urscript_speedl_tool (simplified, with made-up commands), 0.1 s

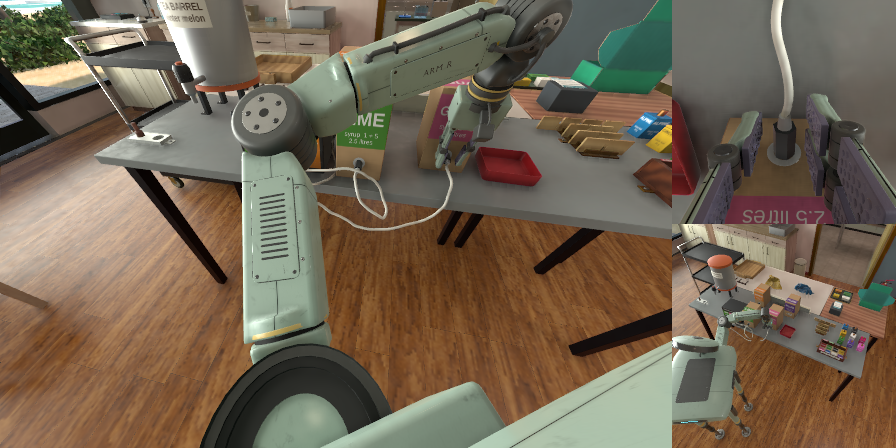R 264 275 462, 5 96 26, -98 0 19, 31. Base. Camera 1137, 0 74 68, 100 0 0

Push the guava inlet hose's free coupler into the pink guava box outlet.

speedl(in_tool([0.069, -0.037, -0.127, 0.00, 0.00, 0.00]), a=5)
rq_move(189)
set_base([0.000, 0.000, 0.00])
